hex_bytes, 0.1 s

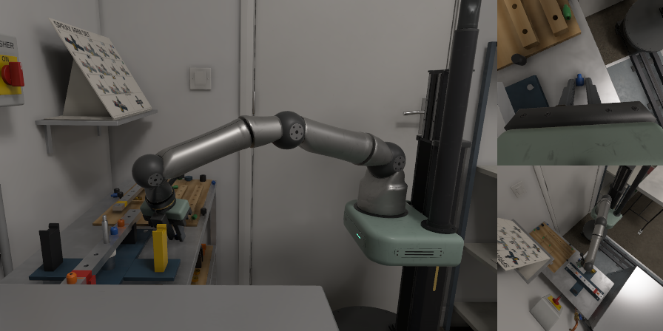R -184 388 855, 14 88 45, 95 0 -30, 20. Base. Camera 403, 0 23 97, 100 -1 0

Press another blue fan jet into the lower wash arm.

800800800800800800FF7800800800
